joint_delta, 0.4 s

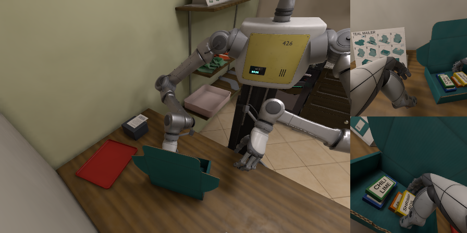R joints 13 52 -37 115 21 -63 50, 570 -322 908, 0 0 -100, 100 5 0, 75, tips 11 5 134, 25 96 135, 7 97 135, -11 97 131. L joints 48 30 -81 129 5 -92 124, 492 -54 1020, 11 -46 -88, -97 -23 0, 58, tips 13 -14 134, 25 -88 135, 7 -88 135, -11 -88 131. Torso joints 858. Base. Camera 964 -83 1599, -69 -35 -63, -40 91 -7

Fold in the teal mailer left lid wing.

R525523518559538438511501t499500500i500501500m500500500r500500500 L500500500500500500500499t500500500i500500500r500500500 B500500500
